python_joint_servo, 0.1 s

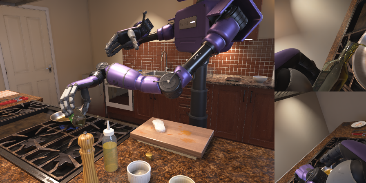R joints 75 32 -72 139 -150 86 -42, 624 42 468, 26 77 -58, 94 -34 -4, 168, tips 26 -19 216, 37 182 218, 7 183 219, -22 184 213, -49 181 180. L joints 45 7 -48 75 -26 -93 49, 939 272 121, 12 53 -84, -89 -31 -33, 55, tips 27 -41 218, 37 -122 220, 7 -123 220, -21 -117 212, -48 -119 191. Torso joints 689. Camera 794 1336 504, -20 -95 -25, -98 21 -3
right.servo_j([1.316, 0.559, -1.256, 2.419, -2.622, 1.507, -0.735])
right.gripper.move(0.168)
right.move_thumb(0.026, -0.019, 0.216)
right.move_index(0.037, 0.182, 0.218)
right.move_middle(0.007, 0.183, 0.219)
right.move_ring(-0.022, 0.184, 0.213)
right.move_little(-0.049, 0.181, 0.180)
left.servo_j([0.793, 0.119, -0.830, 1.300, -0.456, -1.631, 0.852])
left.gripper.move(0.055)
left.move_thumb(0.027, -0.041, 0.218)
left.move_index(0.037, -0.122, 0.220)
left.move_middle(0.007, -0.123, 0.220)
left.move_ring(-0.021, -0.117, 0.212)
left.move_little(-0.048, -0.119, 0.191)
torso.move(0.689)

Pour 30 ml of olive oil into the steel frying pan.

right.servo_j([1.315, 0.559, -1.256, 2.420, -2.622, 1.508, -0.734])
right.move_thumb(0.026, -0.018, 0.216)
left.servo_j([0.794, 0.119, -0.829, 1.304, -0.456, -1.633, 0.851])
left.gripper.move(0.040)
left.move_thumb(0.027, -0.077, 0.208)
left.move_index(0.036, -0.101, 0.215)
left.move_middle(0.008, -0.111, 0.217)
left.move_ring(-0.022, -0.114, 0.212)
